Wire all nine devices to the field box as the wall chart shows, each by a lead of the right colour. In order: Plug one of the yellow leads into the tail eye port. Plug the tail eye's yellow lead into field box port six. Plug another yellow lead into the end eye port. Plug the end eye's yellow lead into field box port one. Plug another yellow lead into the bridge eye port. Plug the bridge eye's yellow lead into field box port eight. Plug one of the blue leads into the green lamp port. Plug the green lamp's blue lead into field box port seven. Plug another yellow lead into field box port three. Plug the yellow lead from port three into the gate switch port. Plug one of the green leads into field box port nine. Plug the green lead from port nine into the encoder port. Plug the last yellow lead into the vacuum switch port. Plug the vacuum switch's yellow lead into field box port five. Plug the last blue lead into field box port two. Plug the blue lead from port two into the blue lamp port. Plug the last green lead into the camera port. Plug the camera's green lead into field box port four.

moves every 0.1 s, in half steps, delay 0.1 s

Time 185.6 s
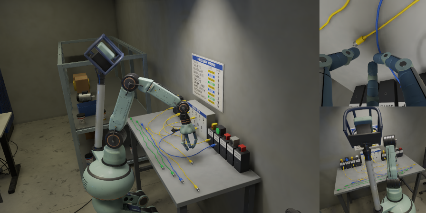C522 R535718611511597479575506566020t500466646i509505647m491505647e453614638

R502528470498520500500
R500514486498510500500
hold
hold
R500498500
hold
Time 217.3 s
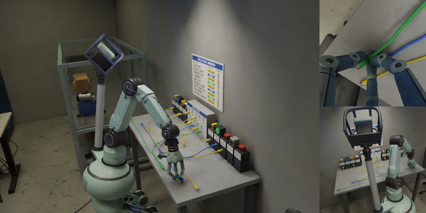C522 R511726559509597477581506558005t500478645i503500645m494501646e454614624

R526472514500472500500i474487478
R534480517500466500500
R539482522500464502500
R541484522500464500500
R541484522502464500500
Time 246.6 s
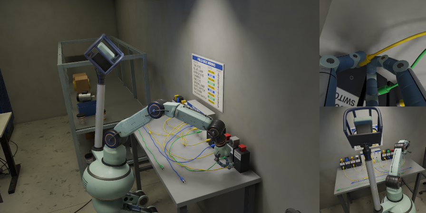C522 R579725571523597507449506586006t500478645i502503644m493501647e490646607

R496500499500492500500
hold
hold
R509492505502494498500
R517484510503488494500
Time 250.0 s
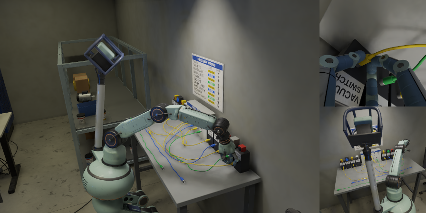C522 R587722575525596511440506579013t500472644i506504646m493502647e493652606

Rt500495501
Rt500501503i501500500
Rt500504503
hold
hold
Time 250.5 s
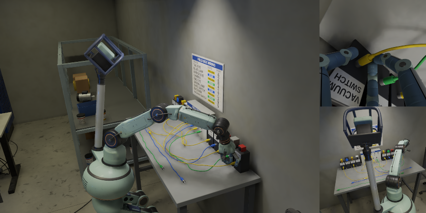C522 R587722575526596511440507580020t500466646i508505647m492504647e494652606

Rt500501500
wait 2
R494484497
R488466496
R478454501
R467450508t500500501
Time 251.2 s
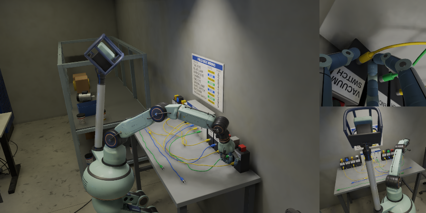C522 R585717574526596511440507580019t500467646i508505647m492504647e491648606

R453446516t500499501
R445440519
R443440520
R445444519
R456456514
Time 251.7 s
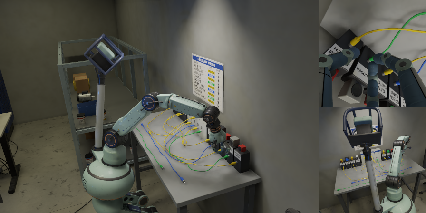C522 R572702579526596511440507580019t500466647i508505647m492504647e478631614

R470470510
R485486506
R496496501
hold
hold
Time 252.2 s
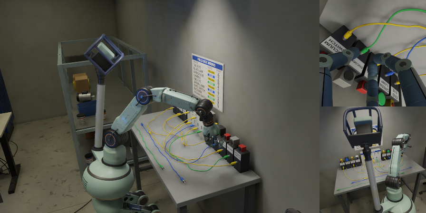C522 R566696581526596511440507580019t500466647i508505647m492504647e475627616

hold
B500496500
B501488500
B501480500
B502474500
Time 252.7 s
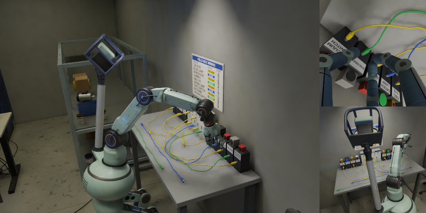C522 R569696577526596511440507580019t500466647i508505647m492504647e477628612

B502471500
B502469499
B502470499
B502473500
B501478500
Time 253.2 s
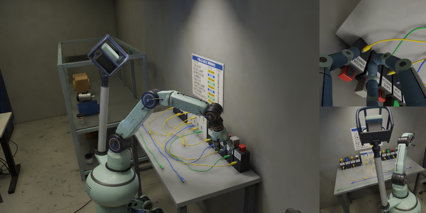C522 R577696562526596512440506580019t500466647i508505647m492504647e486628598

R500498502 B501486500
B500494500
hold
hold
hold
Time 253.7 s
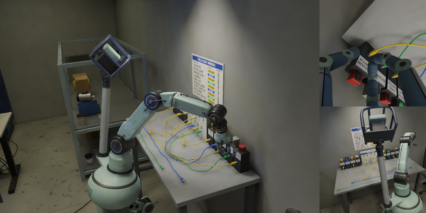C522 R579696559526596511440507580019t500466647i508505647m492504647e487628595

hold
hold
hold
R487502518500494500500
R474504541500488500500
R461504563500482500500
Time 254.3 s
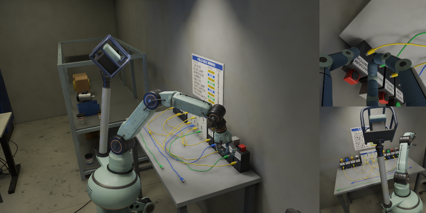C522 R576697564525596513436507577019t500466647i508505647m492504647e485625597

R449508578500476500500
R444508587498474502500
R448506588498478502500
R470504555500486502500
R489502519
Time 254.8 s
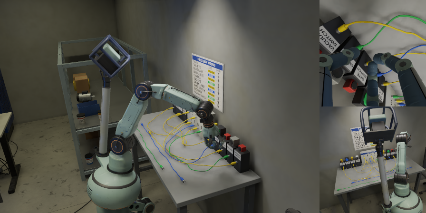C522 R564698584522596516423508563019t500466647i508505647m492504647e473617608

hold
hold
hold
R490498517
R477498539500500502500
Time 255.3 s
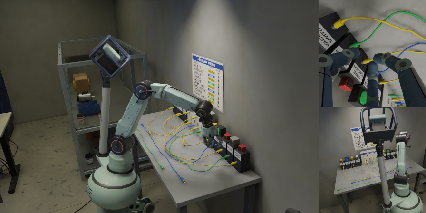C522 R563699585522596516423507563019t500466647i508505647m492504647e472616609

R463496564
R453496578498498502500
R448496586
R446496588500496502500
R446496590
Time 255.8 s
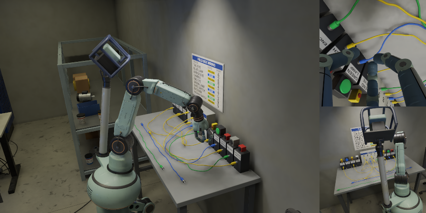C522 R550698606520597515421507561019t500466647i508505647m492504647e457611617

R446496590502498502500
R446498590502496502500
R448500590500490502500
R450500590500484502500
R450502590502478502500
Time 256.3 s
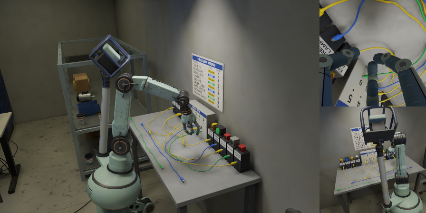C522 R536697631518597515417507556019t500466647i508505647m492504647e442607620

R448502590502474502500
R448502590502472502500
R450504590502472502500
R449506592502474500500
R448506590502474500500
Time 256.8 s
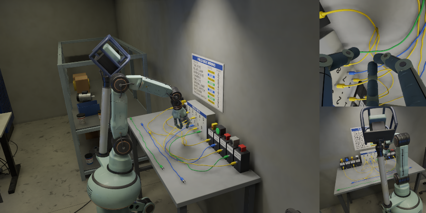C522 R522699655514597519406506534019t500466647i508505647m492504647e436607616

R444508589502472502500
R442510585502470502500
R441514581502468500500
R438516574502468500500
R434518572502466502500
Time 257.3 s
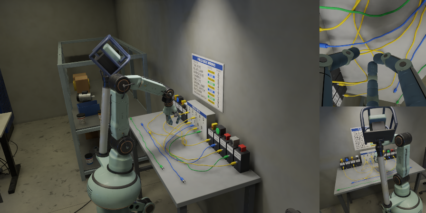C522 R505702678508597522400507507019t500466647i508505647m491504647e438607613

R434520568502464502500
R431522565502462502500
R429526563502462502500
R427528561502462502500
R429534551502464502500
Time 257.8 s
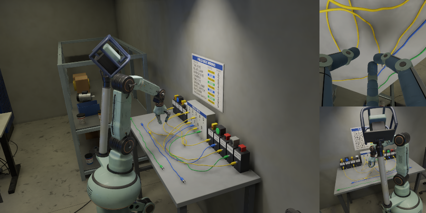C522 R486708695499597523404506473019t500466647i508505647m491504647e444607616

R426540542502464500500
R427546531502464500500
R433548521502466502500
R446542513502474502500
R463528507502482502500
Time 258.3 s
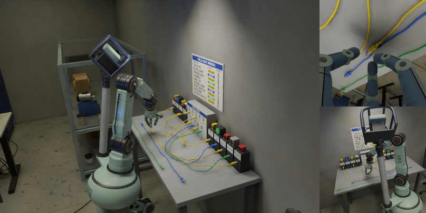C522 R468719702492597522416506446019t500466647i508505647m491504647e447608621

R479516503
hold
R500500500500498500500
hold
hold
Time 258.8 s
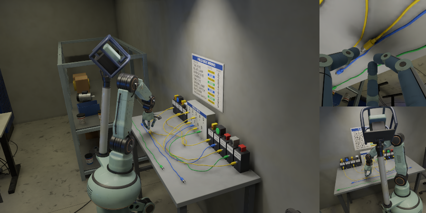C522 R465721703491597522419506441019t500466647i508505647m491504647e448609623

R498520500500502500500
R496540499
R494550499
R494552497
R498544498
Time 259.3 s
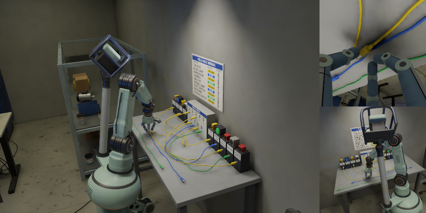C522 R464731702491597522419505442019t500466647i508505647m491504647e450610628

R500532500
R500518500
Ri505502503m500501500
Ri508505505m501502500
Ri510507506m501503500
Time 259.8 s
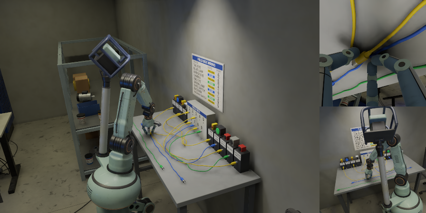C522 R464734702491597523419506442017t500466647i505503644m491504646e451611631

R500510500i512507507m502504501
R500502500i514508507m503505501
R502494498i516508507m504505501
R503494496500502500500
R503500496500504500500i502499500m499496499
R501506496i498497499
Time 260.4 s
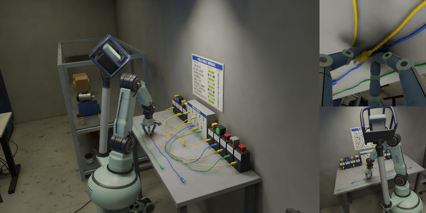C522 R465733702491597523418506443022t500466647i511507648m494509647e451610629

R500512498i496495498
R500514500i496495498
R500516502i499498500
Ri503501503
Ri507506505m500500502
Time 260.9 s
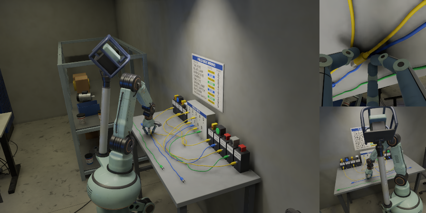C522 R465734701491597523418506444016t500466647i505501644m491505646e451611630

Ri510510507
Rt500501500i514513507m500501503
R500512502i517516508
R500504502t500499500i516517508m498500503
R500496500
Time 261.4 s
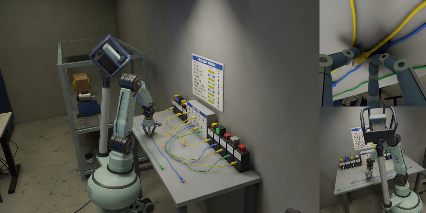C522 R465733702491597523418506444018t500467647i507505646m492506648e451610630

R500496502498502500500t500499500i502500501m499499498
R498502502i502496499m501499497
R498508502i501491497
R500510502i500491496
R500512500
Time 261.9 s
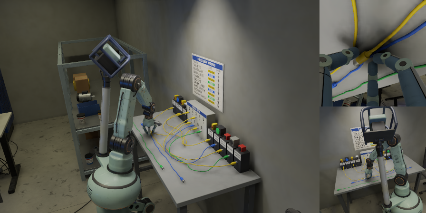C522 R465734702492597523417506444019t500466647i509501645m492505646e451611630

R500514500i500499500
Ri500504502
Rt500501501i499509504m500500502
Rt500502501i499513505m500501502
Rt500500501i500516505
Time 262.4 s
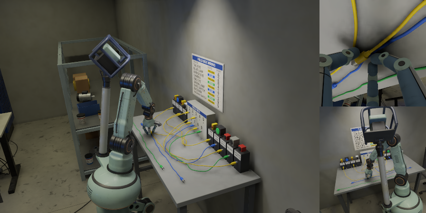C522 R465734702492597523417507445016t500467647i505502645m492505646e451611630

R500514500i504518505m499501502
Ri509519506
R498514500i515517507
R498502500
R498488500498502500500
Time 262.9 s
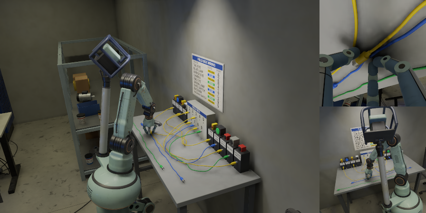C522 R465733702492597523417506445021t500467647i504510646m490506648e451611630

R500468500i506493500m502499498
R502450500500502500500i503483497m501499498
R504450501i497484495
R502460500500502500500t500500499i497497498
R502478500i497503500
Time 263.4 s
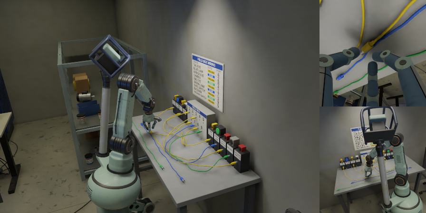C522 R466723702492597523416506446020t500466647i511501646m491505647e448609623

R502492500i498504501
hold
R500500500
hold
R498512500
R496526497
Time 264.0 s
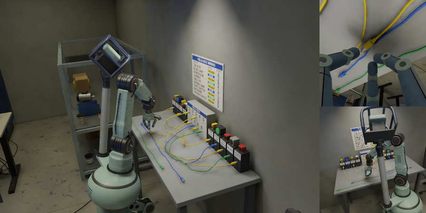C522 R466722703492597523416506446020t500466646i509505647m491505647e448609623

R496534497500498502500
R496536499
R496536499
R498530500
R498518500
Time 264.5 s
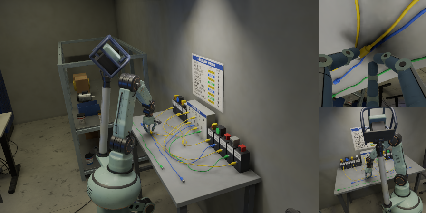C522 R465731702491597523416505446020t500466646i509505647m491505647e450610629

R496508497
R492506497
R490506497
R492508497t500500501
R500512500i501502501
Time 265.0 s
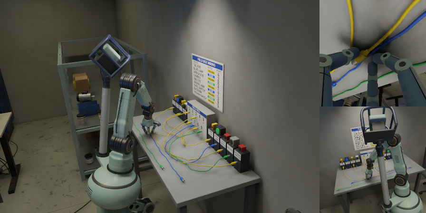C522 R463733701492597523416505446018t500466646i507503646m491505647e451610629

R504512503i503505502
R504512503i507507504
R502514502t500500499i510509506m501499500
Ri512509507
Rt500499499i513509507m502498501
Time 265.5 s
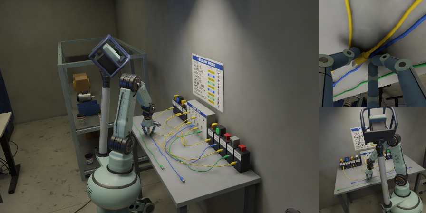C522 R464734701492597523416506445018t500467646i505504644m491506646e451610630

Rt500499500i514509507m503497501
Rt500502501i503501503m503498500
Rt500504501i499499502m505496500
Rt500504500
Rt500506500i498499502
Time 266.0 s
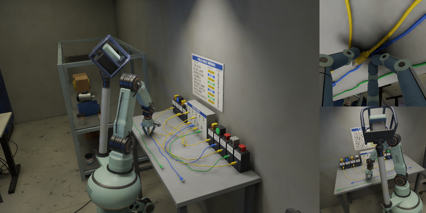C522 R463734701491597523416505445015t500469647i505503645m492505648e451610629

Rt500506500i497499501m507496499
Rt500501500i496499501
Rt500499499i496498500m508496498
Rt500513495i487493491m517491489
Rt500526489i474486477m531483474
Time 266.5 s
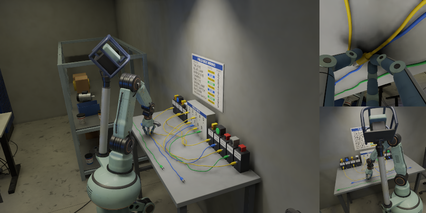C522 R463733701491597523416505445011t500471647i503501647m492504649e451610629

R503518504t500534482i464481461m540478458
hold
Rm539479460
hold
Ri465481463
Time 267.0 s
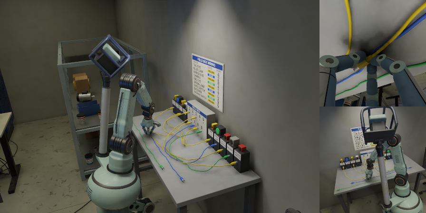C522 R463734701491597523416505446005t500478645i502500646m493502647e451610630

R502502502
R502480500
R502456498
R505440493t500523488i470484472m534482470
R516444486500508500500t500520490i473486476m531484474
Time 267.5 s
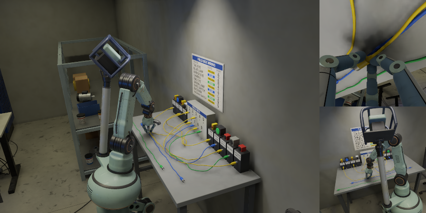C522 R464727701491597523416505445005t500478645i502500646m493502647e448609623

R529452480500522500500
R538460473500532500500
R545462466500536500500
R549464464498536500500t500523488i470484472m534482469
R551466465498536500500t500526486i468482467m537481465
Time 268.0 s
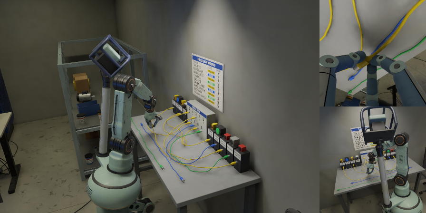C522 R473715694497597525406506468005t500478645i502500646m493502647e442607612

R551466465498538500500t500529484i465481463m539479460
R549464464500536500500
R551464465500536498500
R551466465498536498500
R553470465498536500500
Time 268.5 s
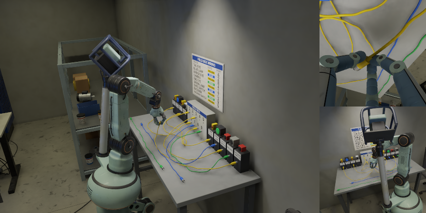C522 R488705684506597524400506502005t500478645i502500646m493502647e436607607

R553474465498536500500
R555478465498538500500
R557482467498538500500
R557490469498536500500
R558494472500536498500
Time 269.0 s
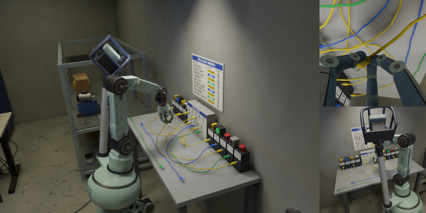C522 R503699675513597520407505536005t500478645i502500646m493502647e434606610

R560498472500536498500
R562502472498536500500t500526486i468482467m537481465
R564506472498536500500t500527485i467482465m538480463
R564510472500536498500t500528484i465481463m539479460
R566512473500538498500
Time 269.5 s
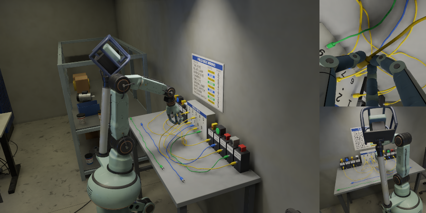C522 R520700667519597514424505565005t500478645i502500646m493502647e440607616

R564512474498536500500
R569514485498530500500
R575518496500524498500t500526486i468483468m537481465
R570518505500514498500t500527485i467482465m538480463
R555514511t500528484i465481463m539479460
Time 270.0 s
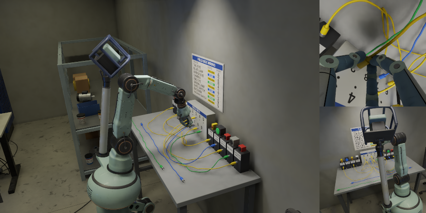C522 R539704663522597508445505584005t500478645i502500646m493502647e454610624

R535510511
Rt500523488i470484472m534482469
Rt500520490i474486476m531484474
hold
hold
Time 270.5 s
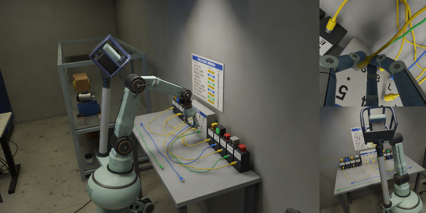C522 R545705664522597508446505584005t500478645i502500646m493502647e458612625

hold
R509490507498500502500
R518484515497498504500
R522486517497498504500
R520492513
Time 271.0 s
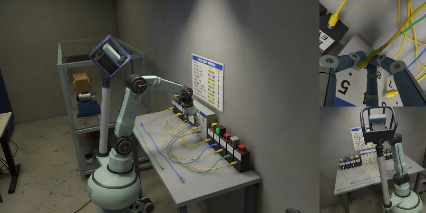C522 R548703667521598507445506583005t500478645i503500646m493502647e461613627

R511498506500500502500
hold
R500500500
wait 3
R502500500
R506500503
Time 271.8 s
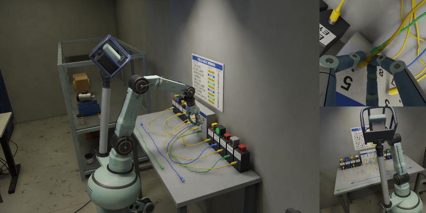C522 R550703667520598507445505583005t500478645i503500646m493502647e463614628

R510500503
R512500504
R512500504
R513500506t500521489i471485474m532483472
R517500506t500524487i468483469m535481467
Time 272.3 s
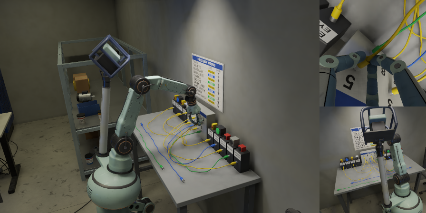C522 R552703668519598507445505583005t500478645i503501646m494502647e465615629

R519498509t500527485i466481465m537480463
R517498506t500528483i464481462m538479460
hold
Rt500528484
hold
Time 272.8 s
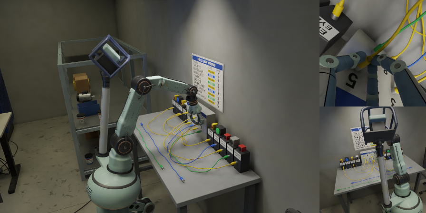C522 R554703669519598506445505584005t500479644i503501646m494503647e467616630

hold
R504500503
R498500500
hold
Ri465481463
Rt500525486i467482467m536480465
Rt500520490i472485475m531483473
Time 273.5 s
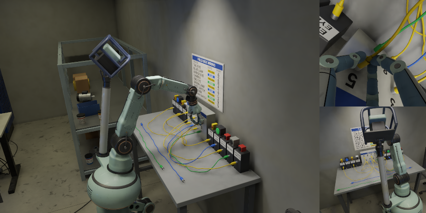C522 R553703669520598507445505583005t500478645i503501646m494502647e466615629

Rt500502498i488494491m515493489
Rt500483499i506504501m498503499
hold
Rt500484498
Rt500496501
Rt500503502
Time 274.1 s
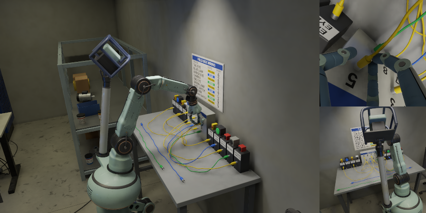C522 R553703669520598507445505583023t500460643i509504647m492505646e466615629

Rt500506503i500501500
hold
hold
hold
hold
R494480497
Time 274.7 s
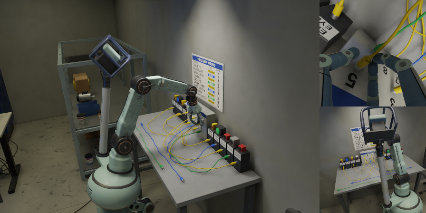C522 R553703669520598507445505583020t500466646i509505647m492505646e466615629

R487462490500502500500
R476460470500512500500
R467470449500524500500
R461476432500530500500
R460482422500534500500
